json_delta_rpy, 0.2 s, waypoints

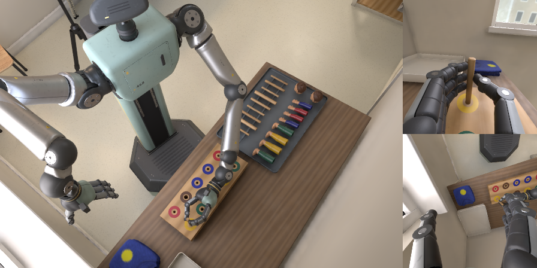R 431 -441 462, 0 0 -100, 0 100 0, 126, tips 0 -75 145, 23 74 147, 0 74 147, -23 74 147. L 590 -218 116, 22 -98 -3, -98 -22 -1, 8, tips 0 14 144, 23 -12 146, 0 -12 146, -23 -12 146. Base. Camera 882 -292 1454, -37 24 -90, 64 76 -6

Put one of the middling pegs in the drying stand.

{"right": {"position": {"x": 0.1, "y": 0.0, "z": 0.0}, "index": {"index_x": 0.0, "index_y": -0.1, "index_z": 0.0}, "middle": {"middle_x": 0.0, "middle_y": -0.1, "middle_z": 0.0}, "ring": {"ring_x": 0.0, "ring_y": -0.1, "ring_z": 0.0}}, "left": {"position": {"x": 0.4, "y": -0.4, "z": -5.1}, "grip": 0.00, "thumb": {"thumb_x": 0.0, "thumb_y": -9.2, "thumb_z": -3.4}, "index": {"index_x": 0.0, "index_y": 4.8, "index_z": -1.7}, "middle": {"middle_x": 0.0, "middle_y": 5.0, "middle_z": -1.7}, "ring": {"ring_x": 0.0, "ring_y": 4.7, "ring_z": -1.5}}, "base": {"forward": 0.1, "left": -0.2, "turn_left": 0.0}}
